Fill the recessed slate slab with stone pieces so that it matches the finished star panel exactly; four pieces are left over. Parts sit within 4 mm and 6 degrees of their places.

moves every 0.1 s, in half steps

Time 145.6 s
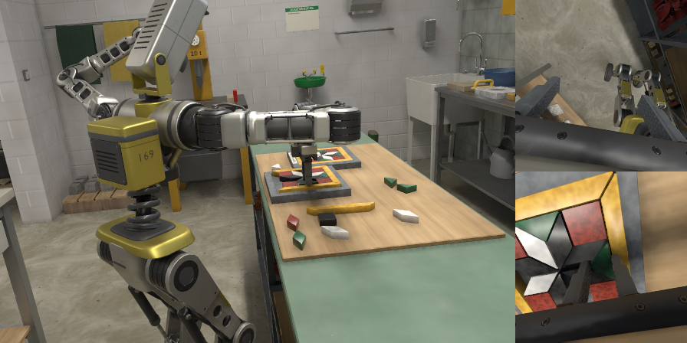C517 R535610572500600500508500400040e549551501 L405546644500600500577500436110e342524632

hold
R500492500
R501482498
R508480488
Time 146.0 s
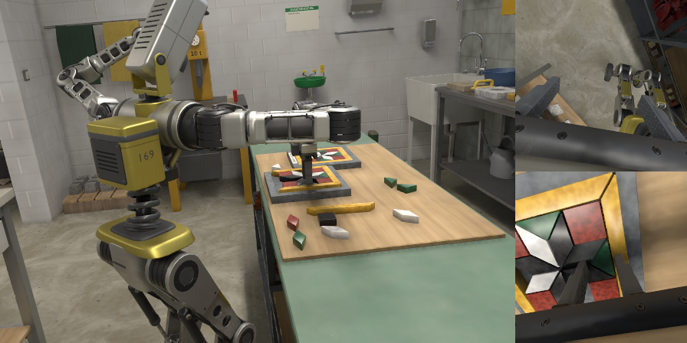C517 R535609572500600500508500400034e549551501 L405546644500600500577500436110e342524632

R517484472500502500503
R529486450
R542486431500504500500
R549488421
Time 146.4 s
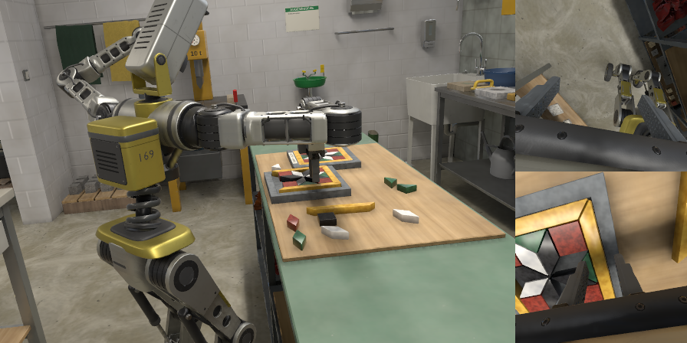C517 R541605562500600500506500400037e547550490 L405546644500600500577500436110e342524632

R549492419500504500500
R547496420
R547500420498502499500
R549504421498504499500
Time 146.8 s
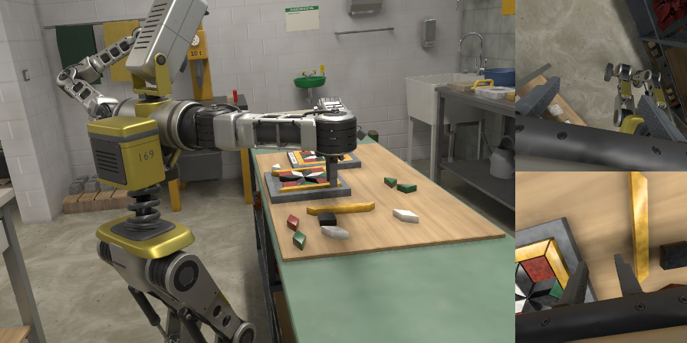C517 R551604545500600500504500400037e540550473 L405546644500600500577500436110e342524632

R549508421
R540510435500504500500
R530510452
R516508474
